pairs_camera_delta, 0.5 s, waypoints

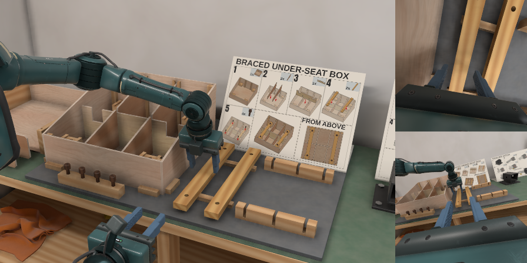R -95 167 888, 41 -40 82, 91 19 -36, 40. L 18 95 1286, 10 77 63, 92 18 -36, 60. Base. Camera 723, 1 -90 -44

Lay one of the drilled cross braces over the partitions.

R: position x=+0 y=+0 z=+0 | L: position x=-1 y=+28 z=+13 rotation rx=+0.0 ry=+0.1 rz=+0.0 | base forward=+0 left=+0 turn_left=+0.0
